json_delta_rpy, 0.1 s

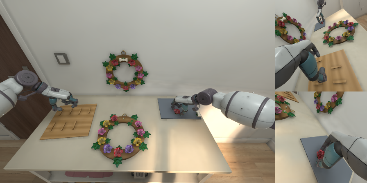R 768 -291 41, 5 4 -100, 78 62 7, 27, tips 21 26 153, 22 92 154, 9 55 91. L 694 439 143, 0 0 -100, -35 94 0, 31, tips 24 -23 135, 24 -93 136, 8 -55 93. Base. Head 0 38. Camera 195 0 670, 79 0 -62, 0 -100 0

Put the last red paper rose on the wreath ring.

{}
